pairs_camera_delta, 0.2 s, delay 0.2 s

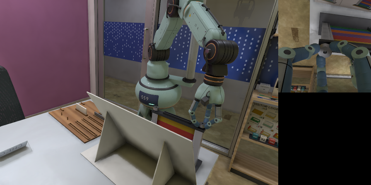R 229 110 599, -8 93 35, -48 -34 81, 19, tips 0 -18 145, 18 8 146, -14 0 145. Base. Camera 491, 7 -94 -34

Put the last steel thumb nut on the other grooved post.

position x=+0 y=+1 z=+0 rotation rx=+0.0 ry=+0.1 rz=-0.2 grip=+16 thumb thumb_x=+0 thumb_y=-9 thumb_z=+1 index index_x=+5 index_y=+5 index_z=+0 middle middle_x=-10 middle_y=+10 middle_z=+1 | base forward=+0 left=+0 turn_left=+0.0
